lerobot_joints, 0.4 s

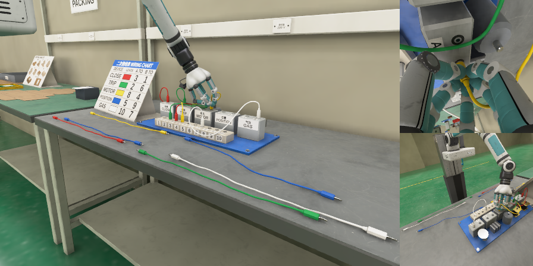R joints -2 72 64 -50 38 100, 783 -98 117, 27 -47 -84, 42 -73 54, 5, tips 0 -14 140, 10 -3 145, 5 6 145, -4 8 145, -11 0 147. Torso joints 852. Camera -80 -672 302, 77 57 -29, 59 -80 2
{"j1.pos": -1.6, "j2.pos": 71.7, "j3.pos": 64.4, "j4.pos": -49.9, "j5.pos": 38.3, "j6.pos": 100.1, "grip.pos": 3, "thumb_x.pos": 0.0, "thumb_y.pos": -14.3, "thumb_z.pos": 139.6, "index_x.pos": 10.0, "index_y.pos": -3.0, "index_z.pos": 145.5, "middle_x.pos": 5.5, "middle_y.pos": 6.4, "middle_z.pos": 145.4, "ring_x.pos": -4.4, "ring_y.pos": 8.1, "ring_z.pos": 144.6, "little_x.pos": -10.9, "little_y.pos": 0.2, "little_z.pos": 146.6, "t1.pos": 851.5}

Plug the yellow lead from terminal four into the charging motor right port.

{"j1.pos": -1.5, "j2.pos": 73.1, "j3.pos": 63.5, "j4.pos": -50.0, "j5.pos": 38.3, "j6.pos": 100.2, "grip.pos": 10, "thumb_x.pos": 0.0, "thumb_y.pos": -4.3, "thumb_z.pos": 134.1, "index_x.pos": -19.7, "index_y.pos": 6.5, "index_z.pos": 120.8, "middle_x.pos": -13.4, "middle_y.pos": -18.4, "middle_z.pos": 120.3, "ring_x.pos": 12.2, "ring_y.pos": -16.8, "ring_z.pos": 121.0, "little_x.pos": 22.2, "little_y.pos": 6.7, "little_z.pos": 119.7, "t1.pos": 850.8}
